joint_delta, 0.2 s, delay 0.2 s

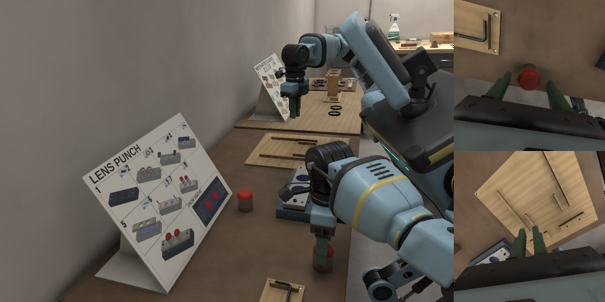R joints 25 126 31 116 130 -89 82, 399 -336 161, 0 0 -100, -68 -73 0, 15. L joints 135 58 -83 122 104 -100 45, 430 254 49, 0 -1 -100, -35 -94 1, 72. Torso joints 286. Base. Camera 597 863 556, 4 -92 -40, -100 -2 -7

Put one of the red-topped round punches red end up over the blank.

L492503489506487513500500 B500500500
